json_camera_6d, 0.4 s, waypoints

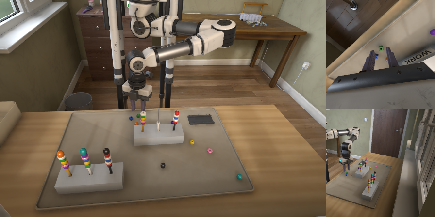R -108 2 834, -5 77 63, 95 24 -21, 31. Base. Camera 1366, 5 -77 -63
{"arm": {"position": [-0.108, 0.002, 0.834], "rotation": [0.313, -0.587, 0.747, 0.948, 0.236, -0.212], "gripper": 0.031}, "base": [0.000, 0.000, 0.000]}

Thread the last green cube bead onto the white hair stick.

{"arm": {"position": [-0.109, 0.025, 0.851], "rotation": [0.320, -0.586, 0.745, 0.946, 0.241, -0.217], "gripper": 0.031}, "base": [0.000, 0.000, 0.000]}
